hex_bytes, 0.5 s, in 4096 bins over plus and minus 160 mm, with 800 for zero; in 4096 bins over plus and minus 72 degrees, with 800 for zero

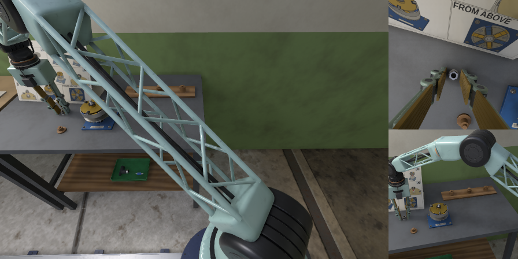R -666 581 673, 0 100 0, 100 0 5, 34. Base. Camera 607, 0 74 68, 100 0 0

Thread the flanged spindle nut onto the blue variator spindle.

808809800800800800FF6800800800
